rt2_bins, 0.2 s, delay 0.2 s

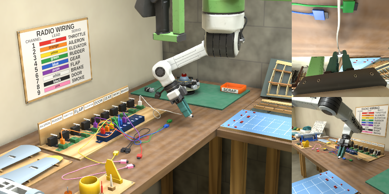R 618 -221 66, -49 -18 -86, 34 -94 0, 17. Base. Camera -406 1360 756, 59 -74 -31, -79 -61 -3

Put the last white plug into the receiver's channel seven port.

0 140 158 144 144 103 177 255 128 128 128
